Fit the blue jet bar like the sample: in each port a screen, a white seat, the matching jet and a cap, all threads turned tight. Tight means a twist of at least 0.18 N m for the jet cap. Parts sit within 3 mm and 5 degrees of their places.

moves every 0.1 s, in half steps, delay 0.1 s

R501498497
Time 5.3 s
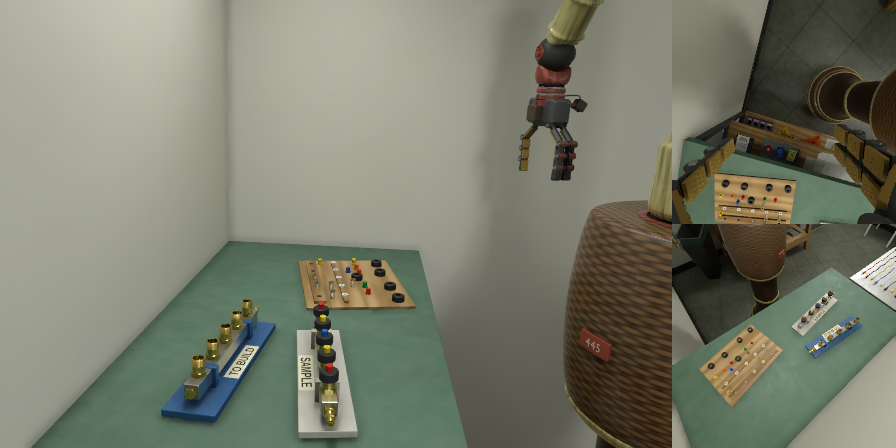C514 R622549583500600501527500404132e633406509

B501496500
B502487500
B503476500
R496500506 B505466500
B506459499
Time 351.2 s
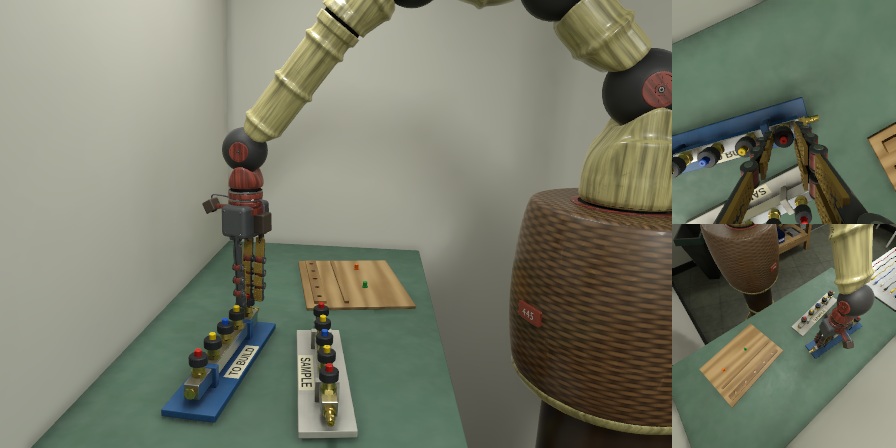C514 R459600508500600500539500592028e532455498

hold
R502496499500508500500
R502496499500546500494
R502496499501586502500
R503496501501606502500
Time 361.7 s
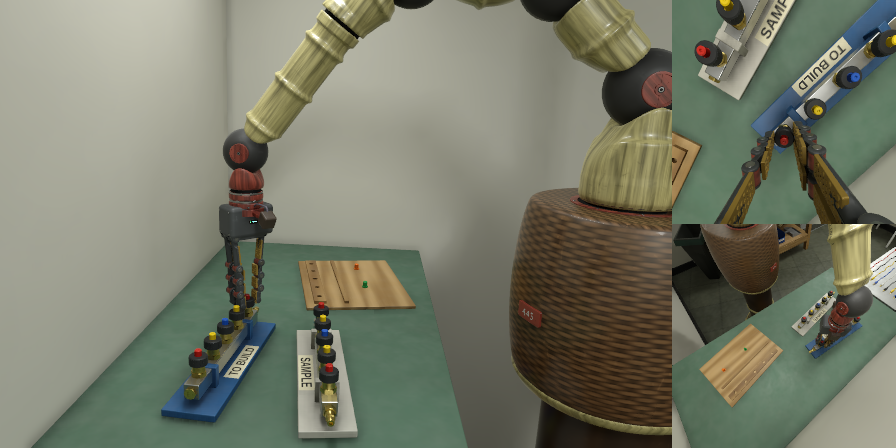C514 R459600508500600499417500445027e532455498

R504496500502612499500
R504496498502610499500
R504496498502610499500
R504496498502610499500
R504496498502610499500
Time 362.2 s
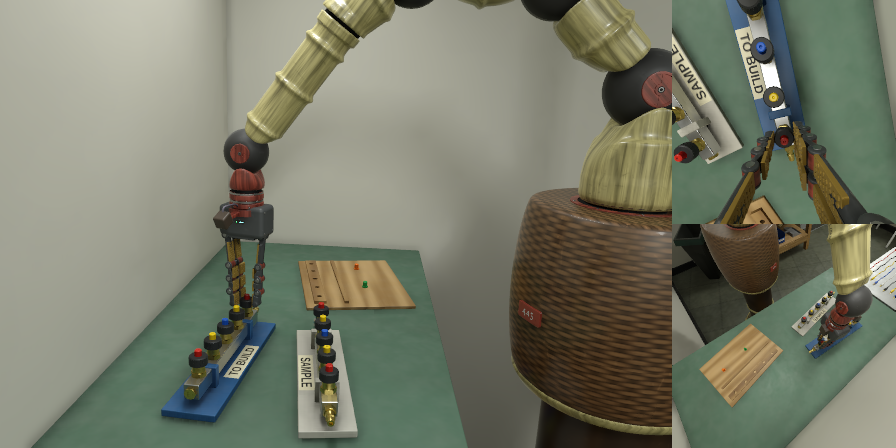C514 R459600508499600500410500544027e532455498

R504496498502610499500
R502496499500610500500
R502496499500586500500
R503496501500542500500
hold
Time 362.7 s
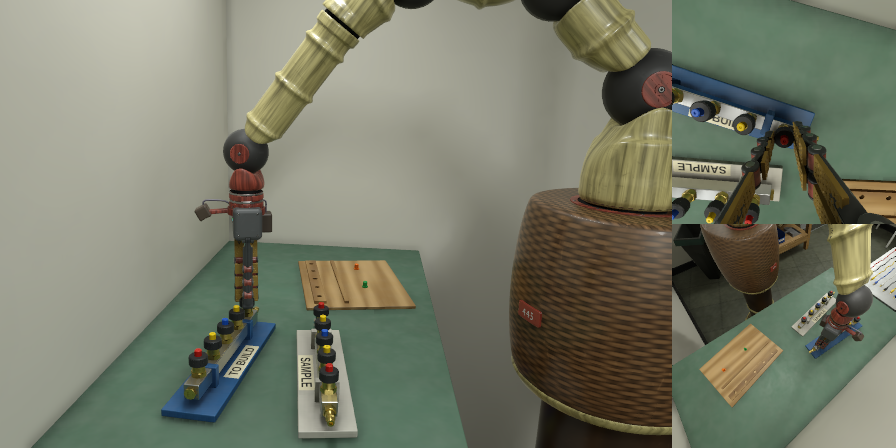C514 R459600508500600500484500599027e532455498

hold
R502496499500500500510
R502496499500500500509
hold
hold
hold
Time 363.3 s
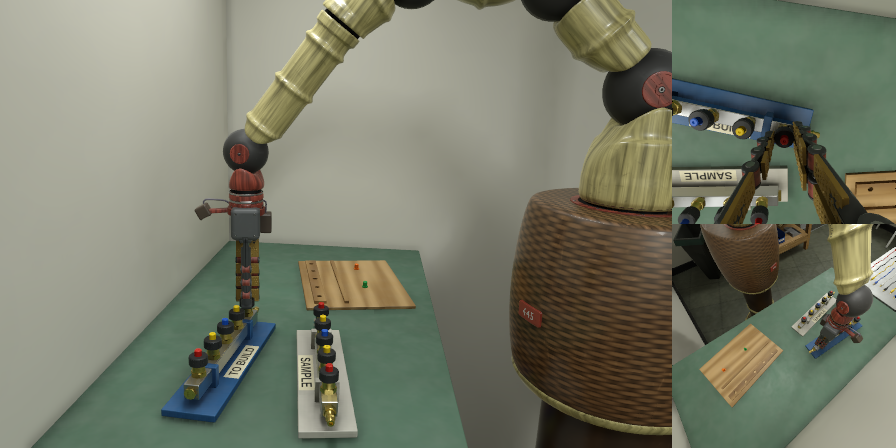C514 R459600508500600500489500599027e532455498

hold
R504496498
hold
R504496498500492500500
R504496498500454500500
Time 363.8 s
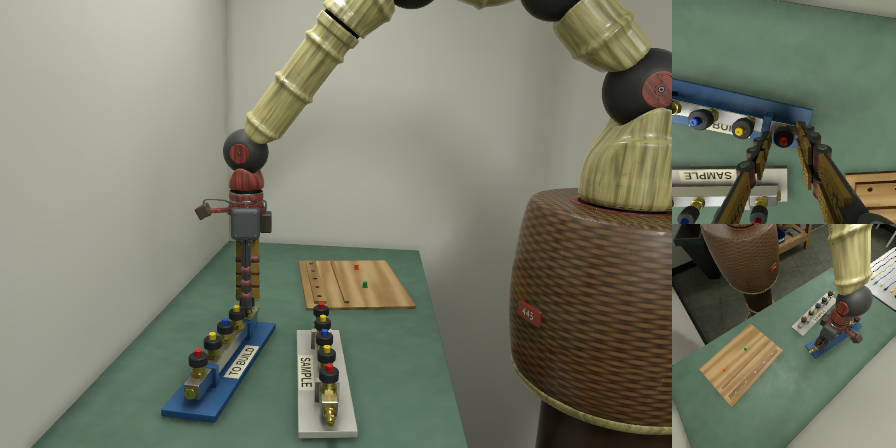C514 R459600508500600500489500599036e532455498

R504496498500412500500
R504496498500394500500
R504496498500392500500
R502496499500390500500
R502496499500390500500
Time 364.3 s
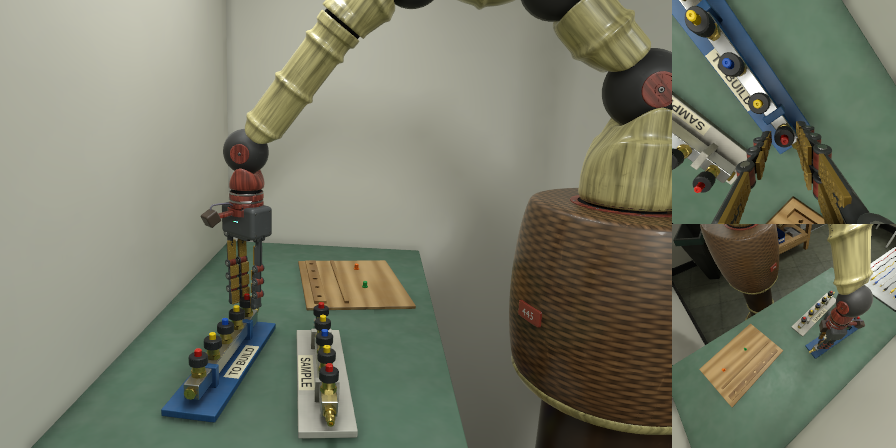C514 R459600508500600500418500558036e532455498

R504496498500392500500
R504496498500392500500
R503496501497390499500
R503496501499390498500
R502496499500392500500
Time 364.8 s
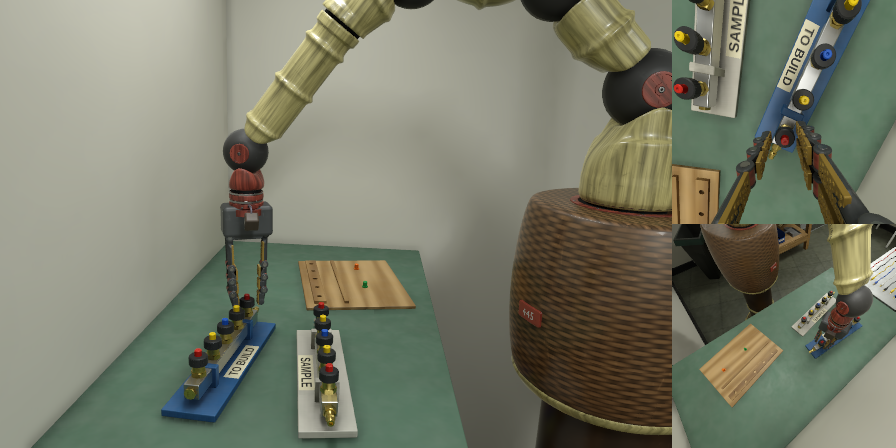C514 R459600508500600500408500460036e532455498

R503496497498392501500
R504496498498390501500
R503496501500398500500
R502496499500436500500
hold
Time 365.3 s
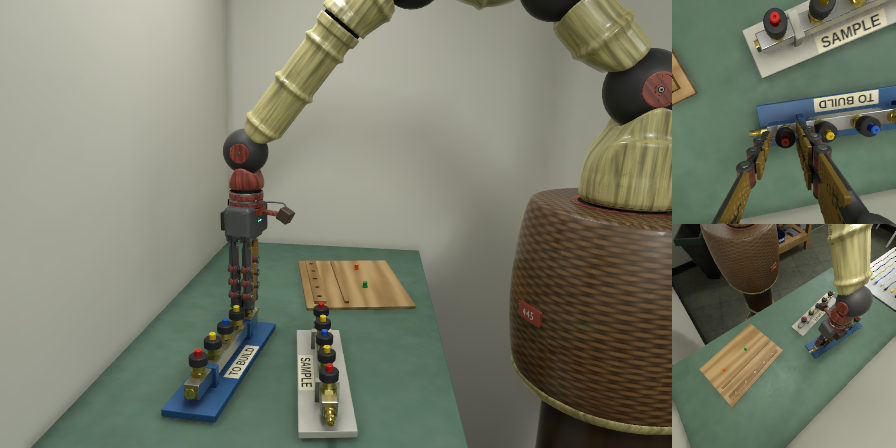C514 R459600508500600500480500402036e532455498

hold
R502496499501500502484
hold
hold
R504496498
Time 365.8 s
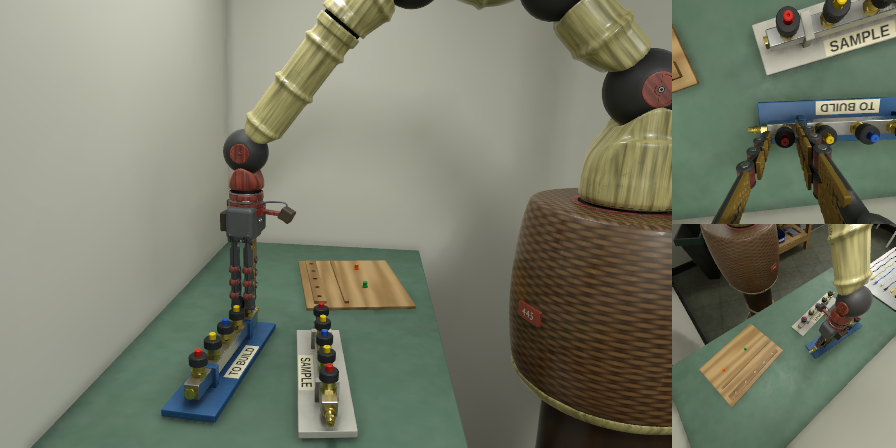C514 R459600508500600500484500401036e532455498

hold
hold
hold
hold
R503496501500506500500
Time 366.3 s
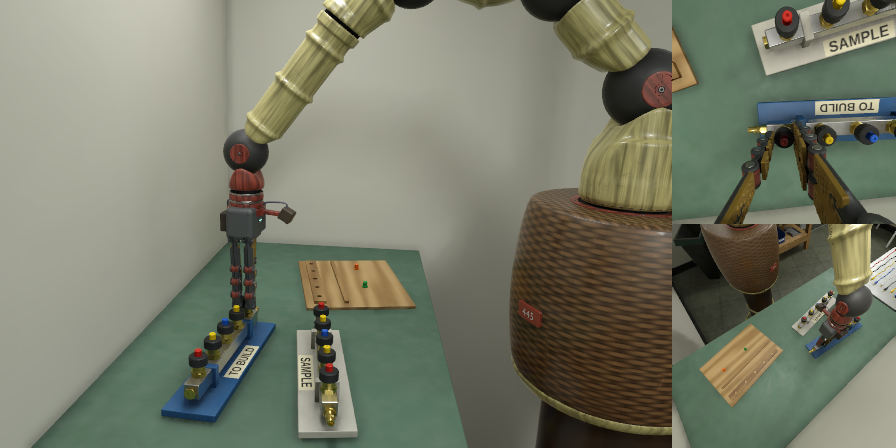C514 R459601508500600500484500401027e532455498

R504496500500538500490
R504496500500572500500
R504496500500588500500
R504496500502592499500
R504496500502592499500
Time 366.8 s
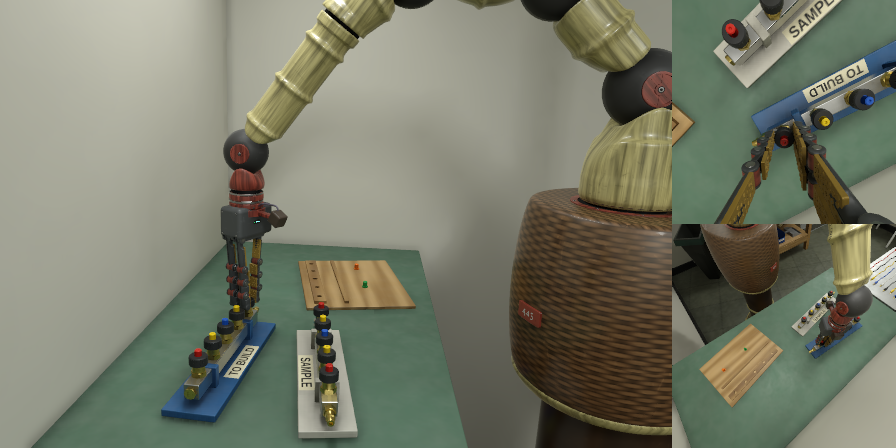C514 R459601508500600500437500422027e532455498

R504496500500592500500
R504496500502592499500
R504496500502592499500
R504496500502592499500
R504496500502590499500
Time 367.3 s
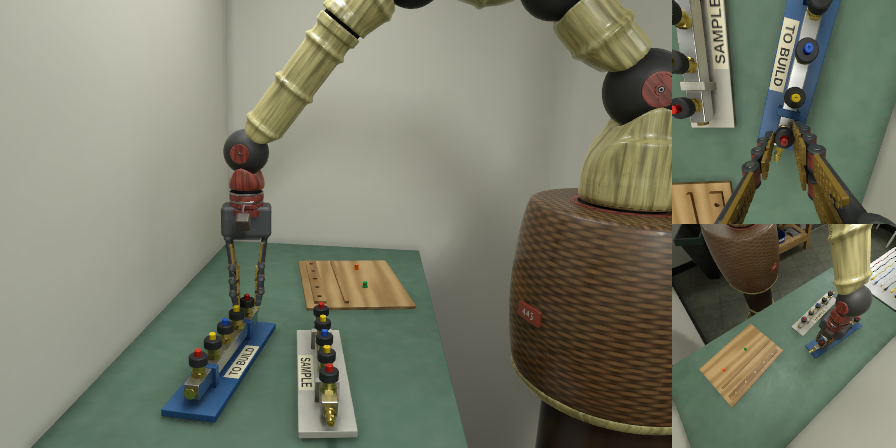C514 R459601508500600500400500496027e532455498

R504496500502586499500
R504496500502578499500
R504496500502570499500
R504496500500566500500
R504496500500564500500
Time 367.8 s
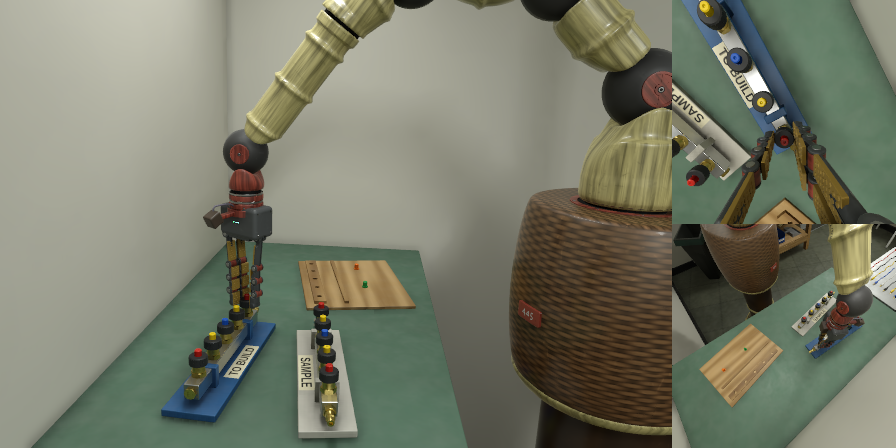C514 R459601507500600500422500562027e532455498

R504496500499562498500
R504496500501558497500
R504496500502552499500
R504496500500534500500
R504496500500514500500
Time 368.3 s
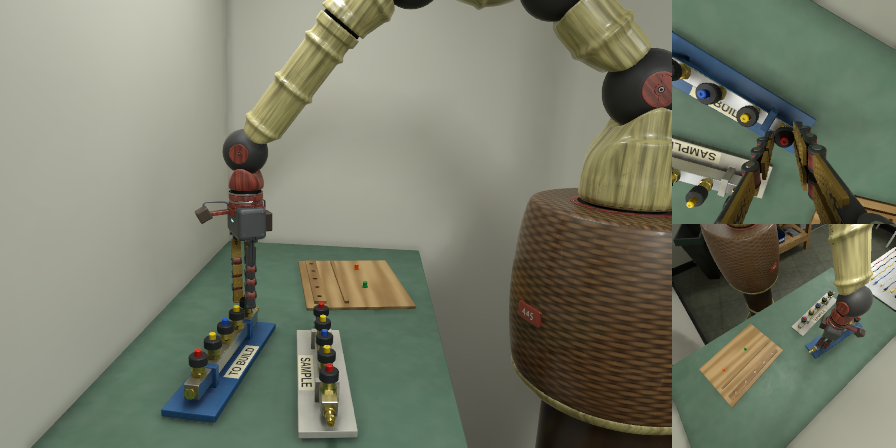C514 R459601508500600500460500592027e532455498

hold
hold
R504496498500500500500
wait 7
R504496498500500500510
hold
hold
hold
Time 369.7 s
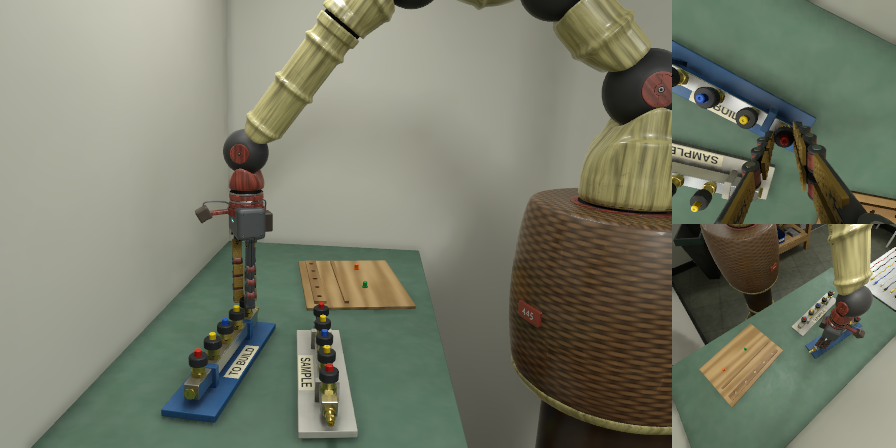C514 R459601508500600500463500593027e532455498

hold
hold
hold
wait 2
R502492499
R502476499500502500500
